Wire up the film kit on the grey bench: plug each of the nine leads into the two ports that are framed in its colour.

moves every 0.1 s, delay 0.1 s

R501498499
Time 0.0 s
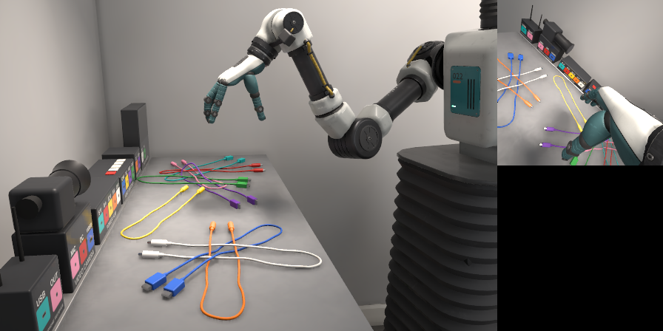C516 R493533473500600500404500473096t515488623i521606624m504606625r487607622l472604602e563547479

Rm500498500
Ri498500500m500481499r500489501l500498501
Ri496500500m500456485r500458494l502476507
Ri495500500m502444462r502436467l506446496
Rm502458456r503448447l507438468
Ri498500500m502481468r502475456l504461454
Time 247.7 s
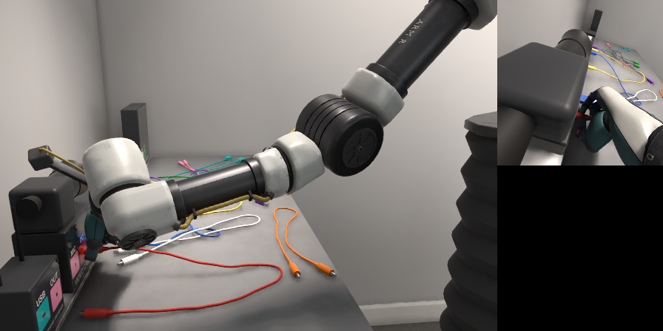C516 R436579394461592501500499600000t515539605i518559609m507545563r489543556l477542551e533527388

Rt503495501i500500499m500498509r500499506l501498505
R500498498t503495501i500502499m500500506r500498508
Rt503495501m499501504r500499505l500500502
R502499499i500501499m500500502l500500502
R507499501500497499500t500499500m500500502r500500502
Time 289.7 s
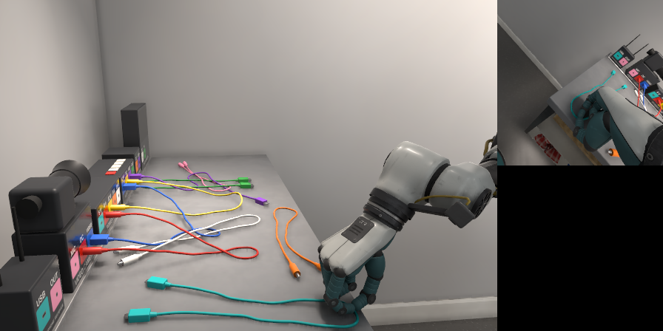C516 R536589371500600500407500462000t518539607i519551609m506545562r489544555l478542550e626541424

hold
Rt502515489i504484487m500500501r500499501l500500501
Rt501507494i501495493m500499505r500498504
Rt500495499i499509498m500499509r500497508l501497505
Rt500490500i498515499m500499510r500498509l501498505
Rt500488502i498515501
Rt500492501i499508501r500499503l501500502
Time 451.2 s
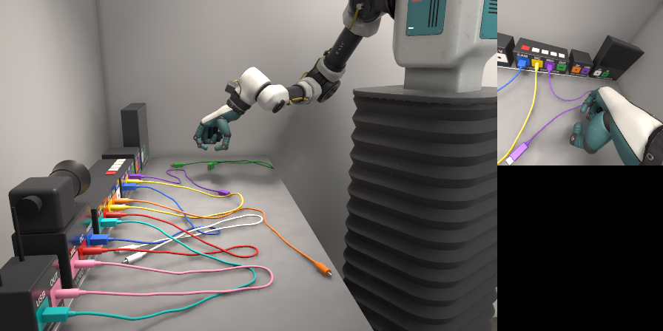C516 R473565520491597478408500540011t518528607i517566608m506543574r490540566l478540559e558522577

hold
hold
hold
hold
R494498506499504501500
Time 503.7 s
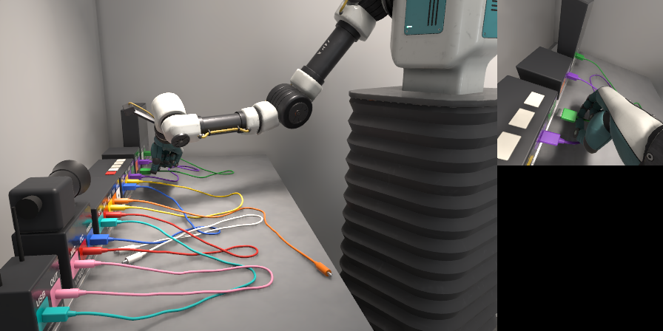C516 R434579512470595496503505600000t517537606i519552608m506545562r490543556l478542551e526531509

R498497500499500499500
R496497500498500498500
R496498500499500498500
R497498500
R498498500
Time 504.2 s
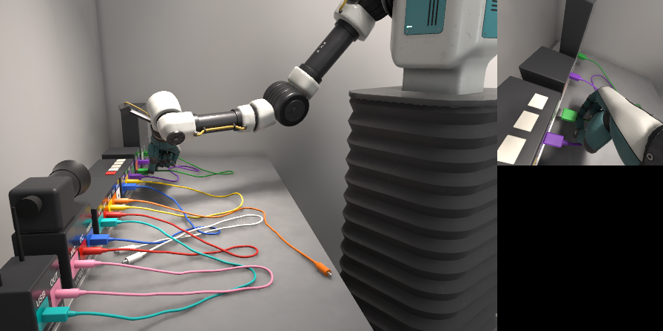C516 R432579512473596494504507600000t517537606i519552608m506545562r490543556l478542551e524529508

R498498500
R498498500
R498497499
Rt502509496i502492495
Rt502510495i502491494m500500501
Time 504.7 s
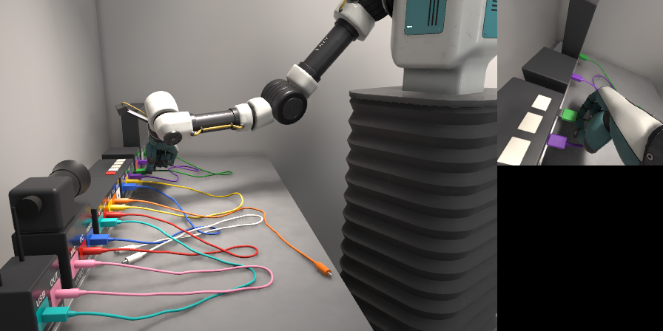C516 R431579512473596495504507600000t516537606i519552608m506545562r490543556l478542551e523528507

Rt502511494i502489493
Rt503513493i503488492
Rt503514492i503487491
Rt503515491i503486490
Rt504518489i504483488l500499501
R498497499t505527479i506476478m500500501r500500501
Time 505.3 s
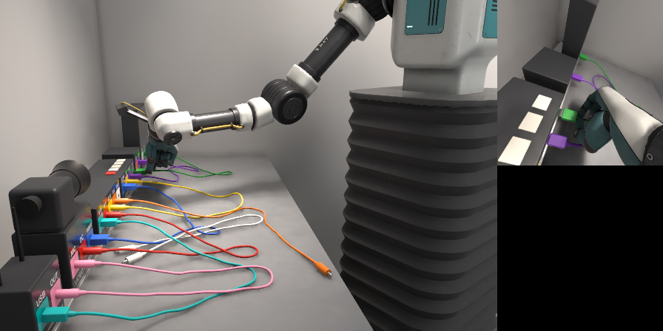C516 R431579512473596494504507600000t516537606i519552608m507545563r490543556l478542551e523528507

R498497498t507532473i508472472
R497497498
R497496498m500500499
Rt507530472i508471471r500500499l501500499
R497496499
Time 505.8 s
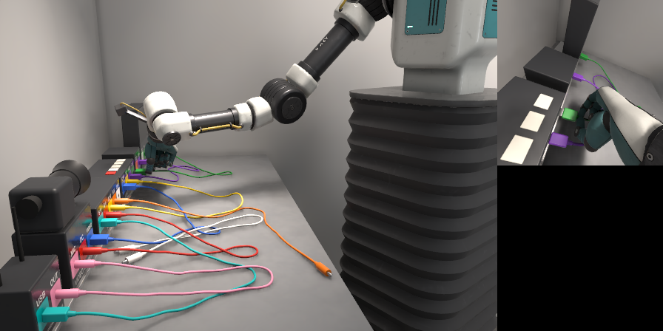C516 R431579511473596495504507600000t516540607i519553608m507545563r490543557l478541552e522527506

hold
hold
R497495498
R496494497
R494494497
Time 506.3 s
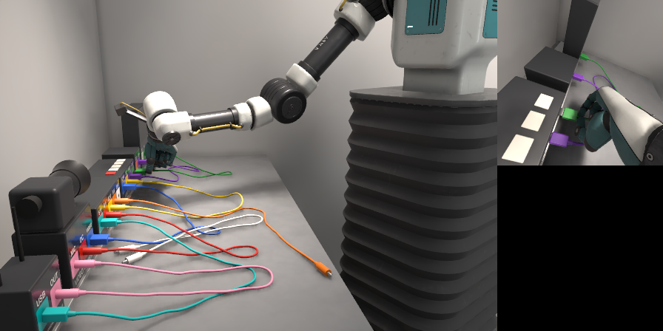C516 R431579511473596495504507600000t516541606i519554608m507545563r490543556l478541551e522527505

R493494497
R491494497
R490494497
R489494496
R488494496
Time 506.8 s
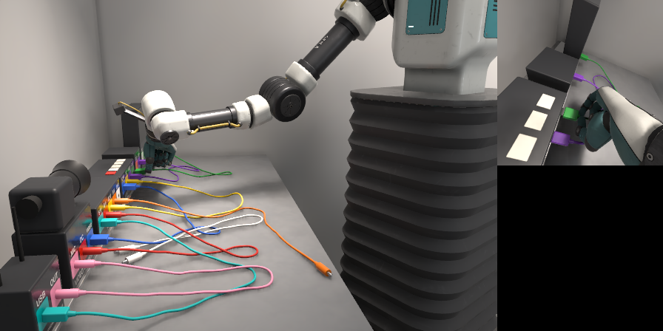C516 R430578510474596495504507600000t515542605i519556608m507545563r490543556l478541551e520526504

R490495496
hold
hold
hold
hold
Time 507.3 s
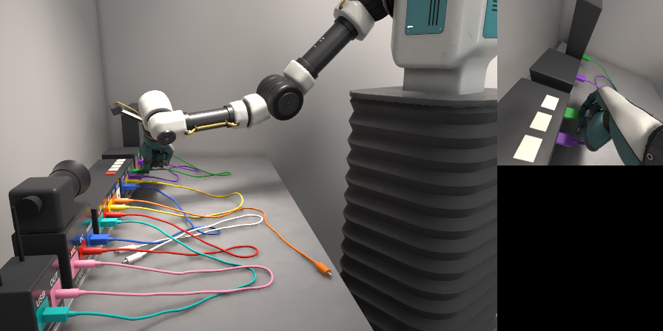C516 R429579510474596495504507600000t514543605i519556608m507545563r490543556l478541551e519525503

R498496499500500501500t509524478i508469475m500500501r500500501l500500501
R501498500500500500500t506513490i504482488m500499505r500500503
R502498500t504496499i501499498m500501507r500498508l501498505
Rt503489502i499507500m500499509r500498506l501498508
R501495499t503488503i498509501r500499503
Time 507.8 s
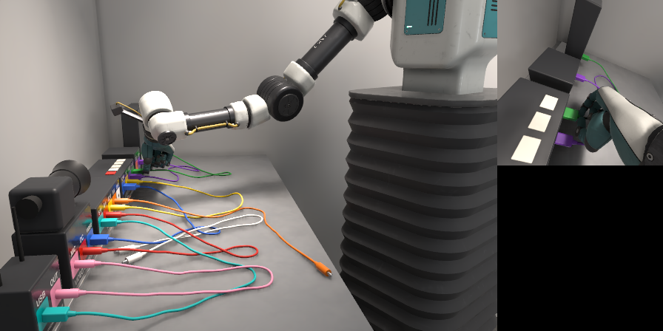C516 R429579510474596495505507600000t517538605i519557607m507545569r490541562l479540555e520526504

R502492499t502490502i498508501m500500502r500500502
R505487500500499500500t502488501i499506500m500500502r500500502
R510482500500498500500t501495499i500502500
R517479498501493501500t499499499i500501500r500500502
R524478495501487502500t499503499
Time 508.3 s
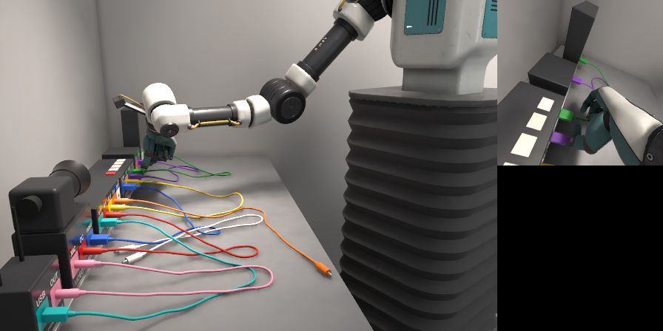C516 R433572510473596494500506600014t518526607i518566608m507544574r490541565l479539559e524529508

R532484491500480502500
R538490488500474503500
R544497485500467503500
R549501482499462504500
R554503481498459505500
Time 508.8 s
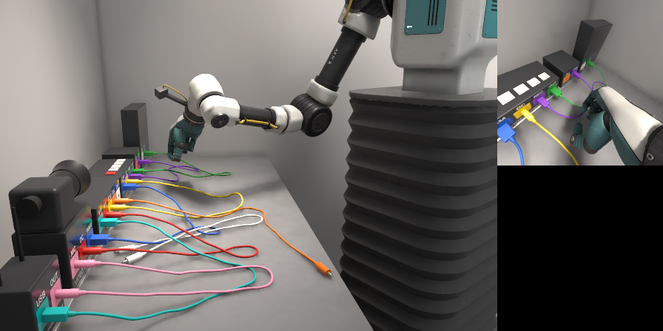C516 R454568503475595480449504586012t517528606i518566608m507544574r490541566l479539559e548541527

R556504480497458505500
R558505479497456504500
R557505478496456503500
R556505478495456502500
R556505477494456502500
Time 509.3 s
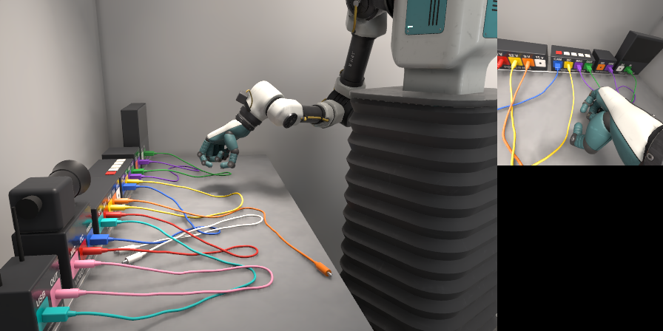C516 R485571492492592461403502524012t517528606i518566608m507544574r490541566l479539559e575534555

R554505478494457501500
R550504479494460500500
R539502483495468500500
R526501488497478500500
R514501492498488500500
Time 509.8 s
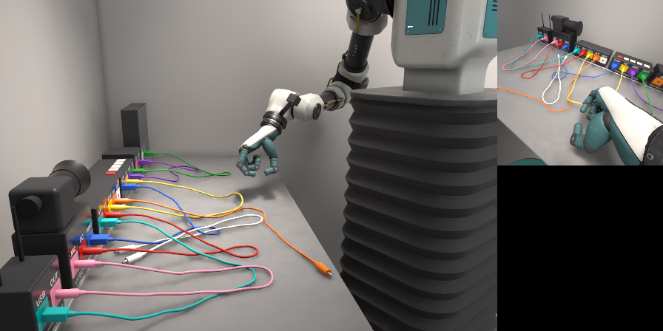C516 R509573483517589457408500462012t517528606i518566608m507544574r490541566l479539559e579521570

R505500496499495499500
hold
hold
hold
hold
hold
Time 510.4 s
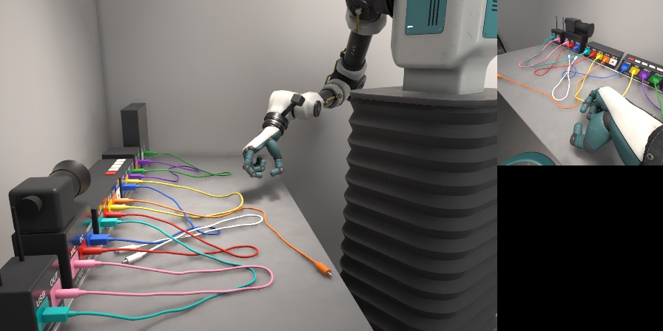C516 R511573482520588457409500457012t517528606i518566608m507544574r490541566l479539559e578520571

R498500497
R498501497
hold
hold
hold
B502504500
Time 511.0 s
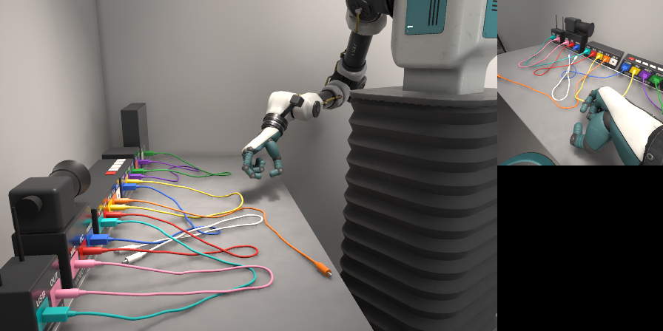C516 R510574482520588457409500458012t517528606i518566608m507544574r490541566l479539559e578521571

B506512500
B510522500
B515532500
B519541499
B523548499
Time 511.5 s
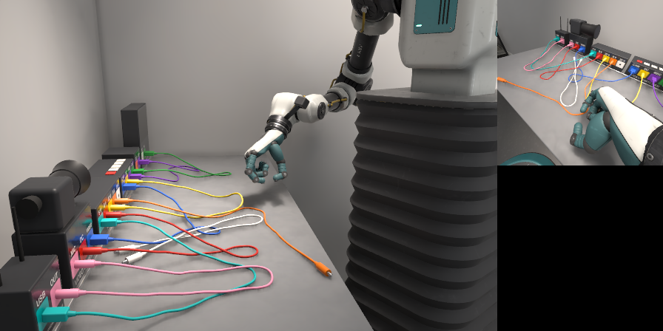C516 R514573464520588457409500458012t517528606i518566608m507544574r490541566l479539559e582522555

B526554499
B527558499
B527558499
B528558500
B527556500
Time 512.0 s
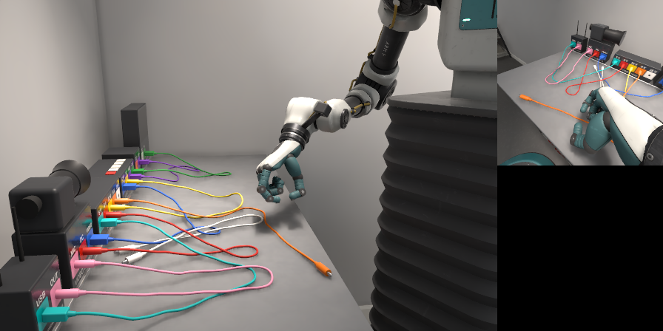C516 R520574434520588457409500458012t517528606i518566608m507544574r490541566l479539559e588521522

B524552499
B522547499
B518538500
B514529500
B509520500
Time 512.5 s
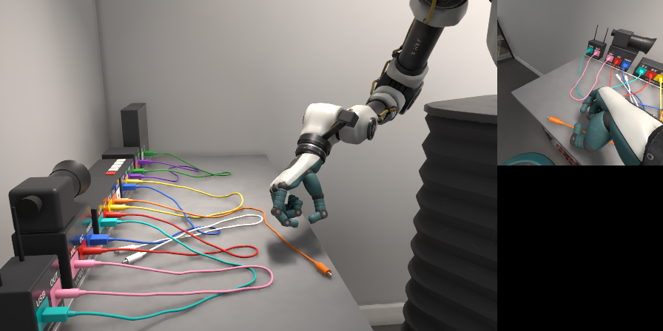C516 R525574407520588458409500458012t517528606i518566608m507544574r490541566l479539559e593521497

B504510500
hold
hold
hold
hold
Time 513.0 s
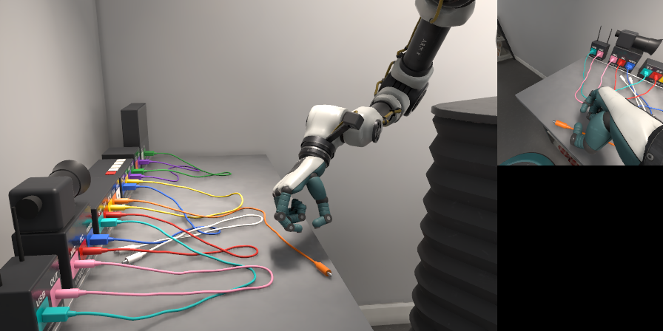C516 R525574406520588457409500458012t517528606i518566608m507544574r490541566l479539559e593521494

hold
hold
hold
hold
R499504498
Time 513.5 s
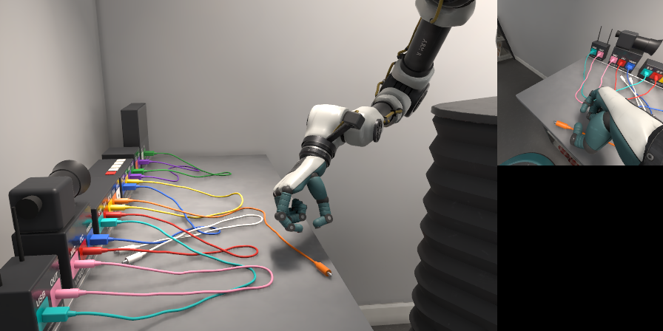C516 R526574405520588457409500458012t517528606i518566608m507544574r490541566l479539559e594521494

R498509497
R498511496
R498510496
R499506497
hold
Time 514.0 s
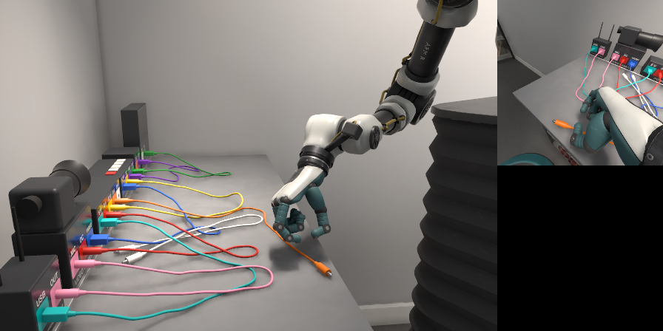C516 R525579404520588457409500458012t517528606i518566608m507544574r490541566l479539559e597526489

hold
hold
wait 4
R504501494
R509505489
R513511484
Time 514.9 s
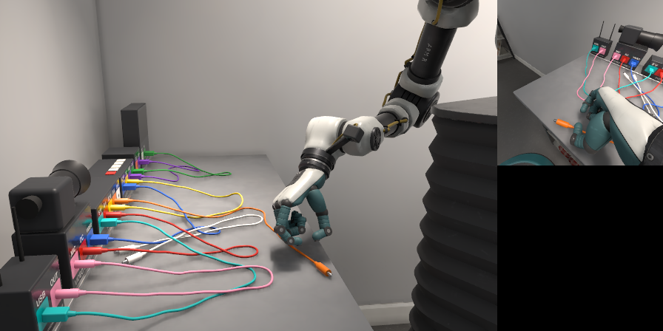C516 R527580403520588457409500458012t517528606i518566608m507544574r490541566l479539559e600529485

R514516483
R510517487
R506516493
R502511497
R500506498t500504500i500495500
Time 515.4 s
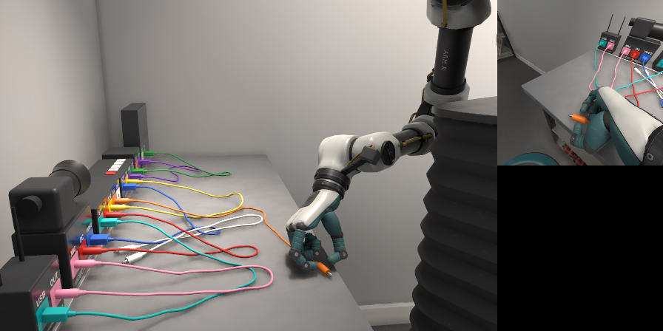C516 R531588397520588457409500458012t517528606i518566608m507544574r490541566l479539559e610535472

R500502499
R500500499i501495500
Rt500502500i501495500
Rt500502500i501495500
Rt500502500i500495500
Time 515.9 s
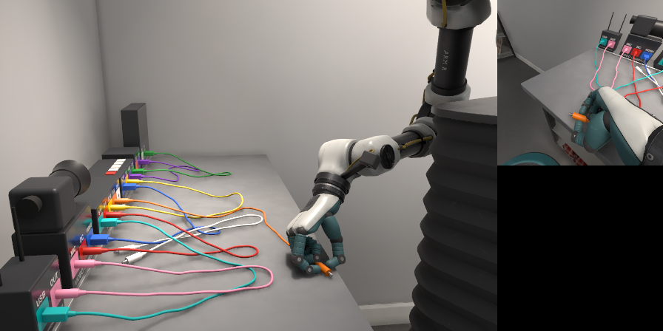C516 R531589397520588457409500458004t517533606i519558608m507544574r490541566l479539559e610535472

Rt500503500i500497500
Rt501505497i501494496
Rt502518489i504483488m500500497r500500498l500500498
Rt504528479i506475477r500500497
Rt505529477i507473476m500500497l501500497
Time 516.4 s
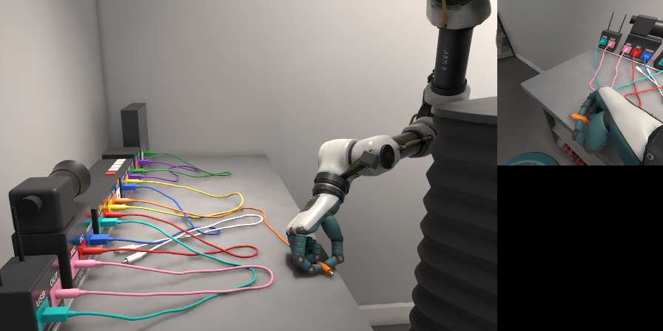C516 R531589397520588457409500458000t518535605i519556607m507544572r490541564l479539558e610535472

Rt505529478i507473477m500500497r500500497
Rt504525483i506475481m500500497r500500497l501501498
R500497499t502521486i505478484m500500497l500500498
R500495499t501517490i504481488m500500497r499500497l500500498
R500490498t501513492i503484490m500500497l500500498
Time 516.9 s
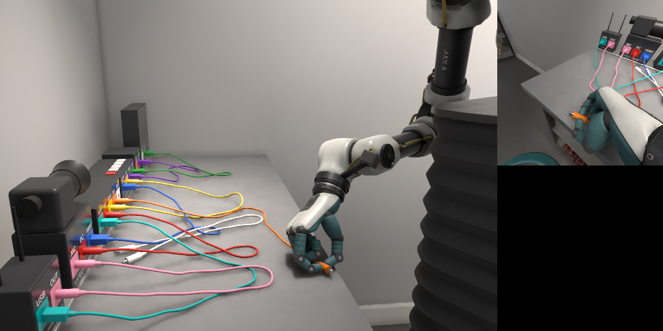C516 R531588397520588457409500458000t518536606i519556608m507544567r490540560l479540555e610535472

R500485498m500500497r500501497l500500498
R500481499
R500481499t502515491m500500497r500501498l500501498
R500486499
R500491498
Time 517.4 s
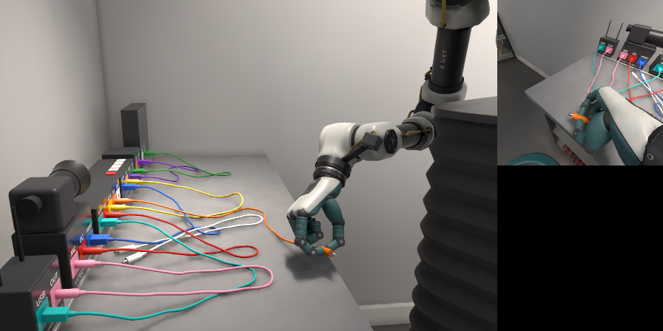C516 R531580397520588457409500458000t518535606i520556608m507544563r490541557l478541552e609534476

R500495498m500501500r500501499l500501499
hold
hold
hold
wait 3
R495495502501503501500
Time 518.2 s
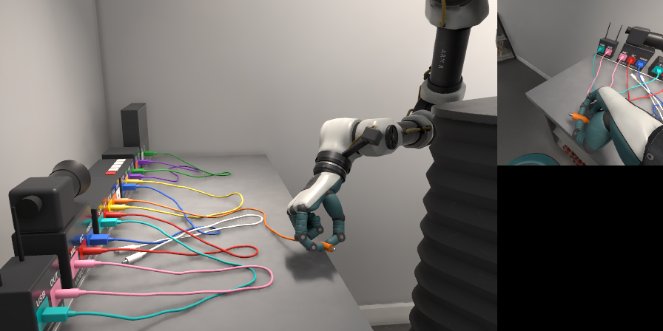C516 R531579397520588457409500458000t518535606i520556608m507545563r490542556l478542551e609533476

R489491507501508501500
R480489513501516500500
R472488519501522500500
R465489523502527501500t503517490i503484489r499501500
R461492526503531501500t503520487i504481486
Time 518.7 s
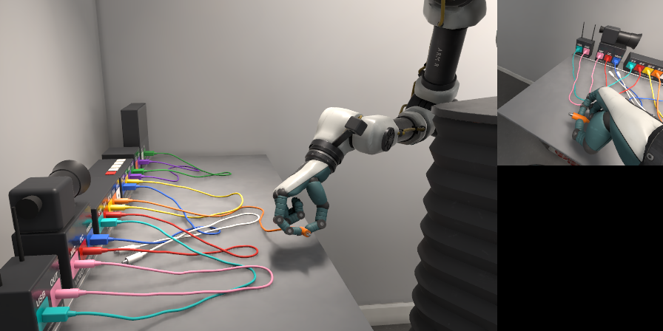C516 R517573407502589455400500494000t518535606i519556608m507545563r490543556l478542551e604532480

R456493529503534500500t503523485i504478484
R454493530503536500500t504525482i506476481
R452492532503538500500t505528479i507474478
R450492533503539499500t505530475i507472474
R449492533503539499500t505530476
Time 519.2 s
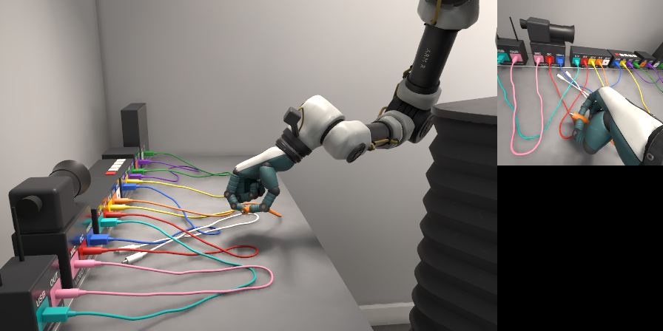C516 R493571423479591465414500552000t518536605i519556608m507545563r490543556l478542551e589535476

R449492533503540499500
R450492532503540498500
R451492532503539498500
R453495531502537497500
R458498528501533497500
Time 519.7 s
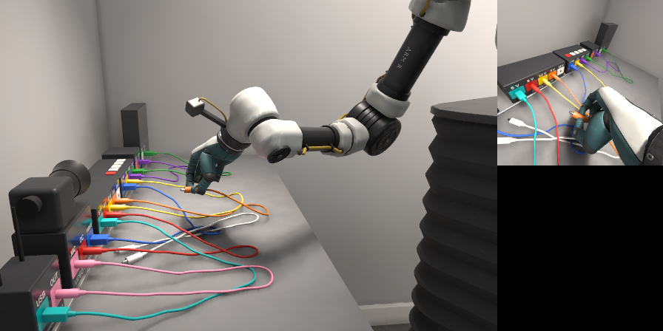C516 R466568442465593489468500595000t518537605i519556608m507545563r490543556l478542551e562537460

R468499520501525498500
R482501512501516499500
R493501505
R499499501t503526480i507473477m500500499r500501499
R501498500500501500500t503522484i506476481m500501498r500501498l500501498
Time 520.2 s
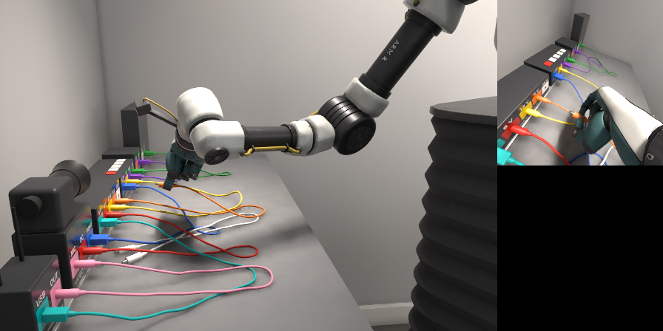C516 R456569449466594498494499600000t518537605i519556608m507545563r490543556l478542551e550534451

R501498500t502519488i505479485m500501497
Rt501515491i504482488r500501498
Rt501513492i504484490m499500500r500501500
Rm500499501r500500501l500500501
hold
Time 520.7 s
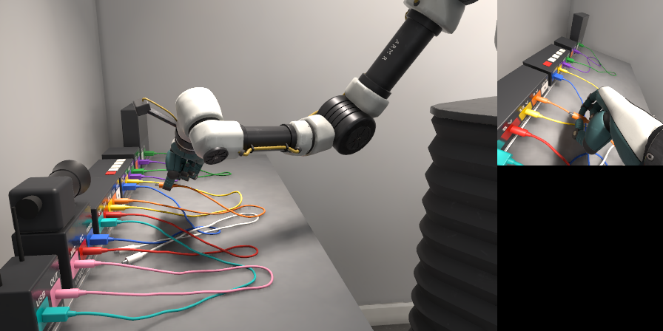C516 R456569449466594499495500600000t518535606i519555608m506545561r490544555l477543549e550534451

R501497500
hold
hold
Rt501515492i503485490m500500501l501499501
hold
hold
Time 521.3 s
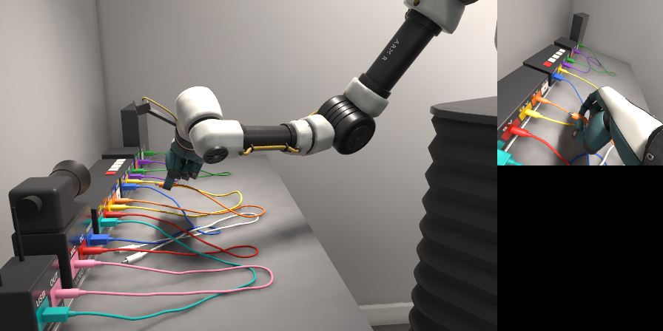C516 R456568449466594499495500600000t517535606i519555608m507545562r490544555l478542551e550534451

B499499500
B498496500
B496491500
R501499501 B494486500
R501499502 B491481500
